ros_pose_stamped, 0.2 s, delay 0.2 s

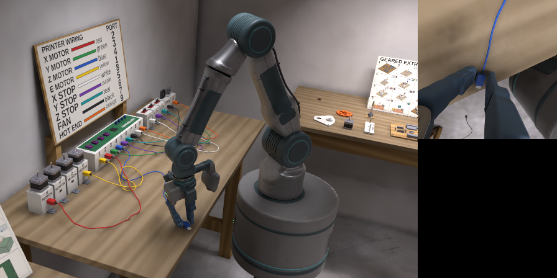R 266 248 862, -10 -12 -99, -65 -74 16, 24. Base. Camera -115 1342 1701, 26 -86 -43, -94 -33 7
pose: {position: {x: 0.2657, y: 0.2479, z: 0.8618}, orientation: {x: 0.933, y: -0.351, z: -0.026, w: 0.076}}
gripper: {position: 0.0237}
base: {forward: 0.0000, left: 0.0000, turn_left: 0.000}

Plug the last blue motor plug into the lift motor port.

pose: {position: {x: 0.2672, y: 0.2497, z: 0.8486}, orientation: {x: 0.933, y: -0.351, z: -0.026, w: 0.076}}
gripper: {position: 0.0127}
